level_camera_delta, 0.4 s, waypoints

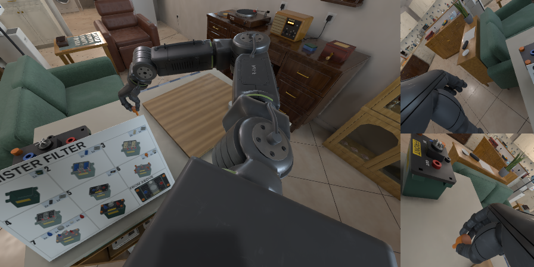R -254 385 428, 1 100 -1, -97 1 23, 13, tips 13 28 104, 19 52 105, 4 54 105, -8 36 47, -18 35 43. L -521 160 -84, 0 100 0, 89 0 -45, 81, tips 13 10 103, 18 -89 104, 3 -90 105, -11 -90 102, -24 -88 86. Base. Head -63 52. Camera 1404, 0 78 62, 100 0 0

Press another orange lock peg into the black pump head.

R349476447501476501487t502525489i499487495m500486494r500499500l500499501 L500500500500500500500 B500500500 E501500
